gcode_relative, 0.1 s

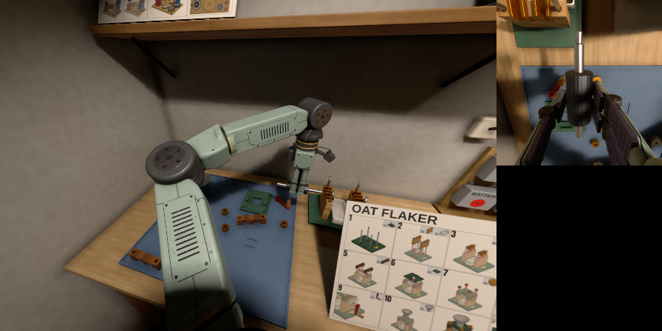R 685 -163 177, -1 1 -100, -96 28 1, 35. Base. Camera 245 1 550, 83 1 -56, 1 -100 0

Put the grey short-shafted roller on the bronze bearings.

G91 G1 X7.3 Y-21.6 Z3.5 A0.0 B0.0 C0.0 S26.0
